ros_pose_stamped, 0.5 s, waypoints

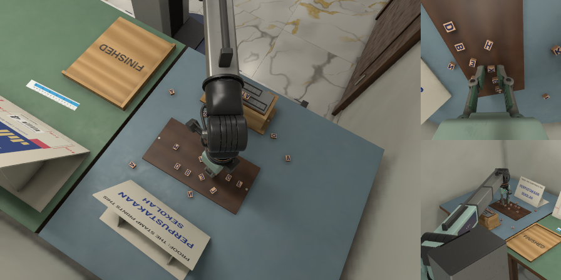R 555 -768 42, 0 0 -100, 23 97 0, 26. Camera 603 -978 743, -13 36 -92, 86 50 7
pose: {position: {x: 0.5554, y: -0.7684, z: 0.0418}, orientation: {x: -0.117, y: -0.993, z: 0.000, w: 0.001}}
gripper: {position: 0.0260}

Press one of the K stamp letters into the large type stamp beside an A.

pose: {position: {x: 0.5538, y: -0.7669, z: 0.0265}, orientation: {x: -0.117, y: -0.993, z: 0.000, w: 0.001}}
